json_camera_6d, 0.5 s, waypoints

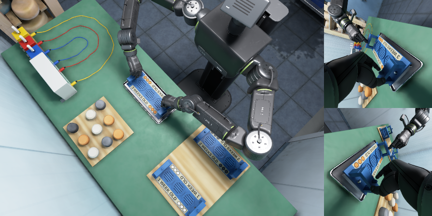R -147 -177 1111, -31 51 80, 66 72 -20, 14, tips 13 21 104, 13 57 106, 5 38 52, -9 36 47, -18 35 42. L 19 -3 1060, -32 51 80, 66 72 -20, 14, tips 13 -21 104, 13 -57 105, 6 -38 53, -9 -36 47, -19 -35 42. Base. Camera 1123, 1 -27 -96
{"right": {"position": [-0.147, -0.177, 1.111], "rotation": [0.683, -0.464, 0.564, 0.659, 0.724, -0.202], "gripper": 0.014, "thumb": [0.013, 0.021, 0.104], "index": [0.013, 0.057, 0.106], "middle": [0.005, 0.038, 0.052], "ring": [-0.009, 0.036, 0.047], "little": [-0.018, 0.035, 0.042]}, "left": {"position": [0.019, -0.003, 1.060], "rotation": [0.680, -0.464, 0.568, 0.661, 0.723, -0.200], "gripper": 0.014, "thumb": [0.013, -0.021, 0.104], "index": [0.013, -0.057, 0.105], "middle": [0.006, -0.038, 0.053], "ring": [-0.009, -0.036, 0.047], "little": [-0.019, -0.035, 0.042]}, "base": [0.000, 0.000, 0.000]}

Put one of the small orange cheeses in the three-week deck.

{"right": {"position": [-0.183, -0.032, 1.069], "rotation": [0.916, -0.149, 0.373, 0.265, 0.921, -0.284], "gripper": 0.048, "thumb": [0.013, -0.002, 0.104], "index": [0.013, 0.081, 0.106], "middle": [0.005, 0.036, 0.062], "ring": [-0.008, 0.033, 0.054], "little": [-0.018, 0.033, 0.048]}, "left": {"position": [0.123, 0.107, 1.016], "rotation": [0.680, -0.465, 0.567, 0.661, 0.723, -0.200], "gripper": 0.030, "thumb": [0.013, -0.010, 0.104], "index": [0.013, -0.069, 0.105], "middle": [0.006, -0.036, 0.062], "ring": [-0.009, -0.034, 0.054], "little": [-0.017, -0.032, 0.049]}, "base": [0.000, 0.000, 0.000]}
